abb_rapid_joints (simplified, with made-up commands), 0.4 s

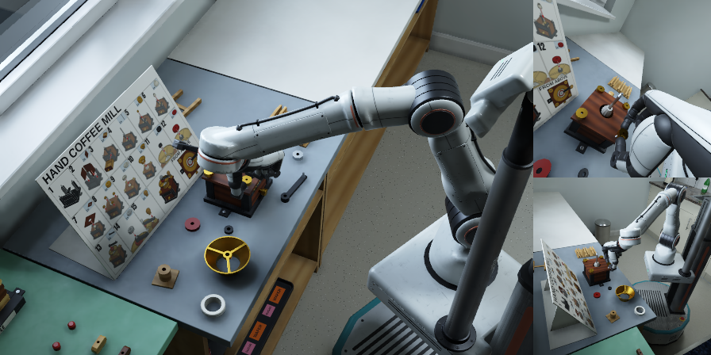R joints -52 18 94 -68 108 91, 471 310 109, 2 -2 -100, 40 -92 2, 7, tips 25 46 154, 25 86 156, 9 63 90, -15 60 80, -31 59 72. Torso joints 346. Base. Camera -442 979 1389, 52 -42 -74, -63 -78 -1
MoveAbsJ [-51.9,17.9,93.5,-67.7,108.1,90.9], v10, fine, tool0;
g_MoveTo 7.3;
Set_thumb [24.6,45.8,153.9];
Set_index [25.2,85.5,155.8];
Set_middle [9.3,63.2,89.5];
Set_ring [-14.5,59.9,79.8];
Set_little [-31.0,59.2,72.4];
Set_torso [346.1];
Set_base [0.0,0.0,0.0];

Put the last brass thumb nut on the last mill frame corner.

MoveAbsJ [-51.6,19.0,93.2,-67.6,107.6,91.1], v30, fine, tool0;
g_MoveTo 0.0;
Set_thumb [25.4,51.1,152.1];
Set_index [26.0,80.0,153.7];
Set_middle [9.3,64.2,88.5];
Set_ring [-14.5,61.9,78.8];
Set_little [-30.2,58.9,72.9];
